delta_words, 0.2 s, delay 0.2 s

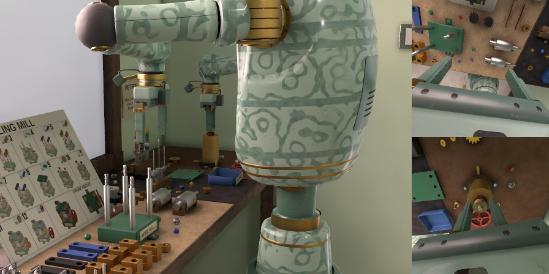R 19 353 2041, 1 100 0, 23 0 97, 34. L -134 270 1459, -1 100 0, 35 1 93, 110. Base. Camera 491, 0 19 98, 100 -1 0

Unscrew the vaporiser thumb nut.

R near 1 cw 51 L right 0 B500500500
